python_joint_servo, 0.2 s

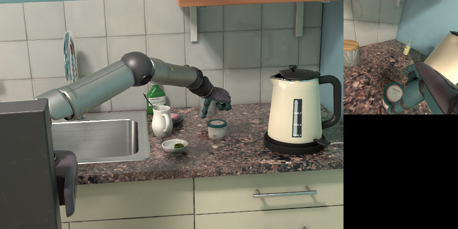R joints 57 77 33 36 -61 25 63, 640 -601 289, 40 -4 -92, 26 -95 16, 65, tips 15 -8 124, 15 101 125, 6 43 74, -10 40 66, -22 39 60. Torso joints 871. Camera -1260 -211 920, 94 -11 -31, -13 -99 -3
arm.servo_j([0.992, 1.344, 0.577, 0.631, -1.068, 0.444, 1.102])
arm.gripper.move(0.065)
arm.move_thumb(0.015, -0.008, 0.124)
arm.move_index(0.015, 0.101, 0.125)
arm.move_middle(0.006, 0.043, 0.074)
arm.move_ring(-0.010, 0.040, 0.066)
arm.move_little(-0.022, 0.039, 0.060)
torso.move(0.871)

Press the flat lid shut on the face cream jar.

arm.servo_j([1.003, 1.351, 0.626, 0.619, -1.079, 0.439, 0.877])
arm.move_ring(-0.010, 0.041, 0.066)
arm.move_little(-0.021, 0.039, 0.060)
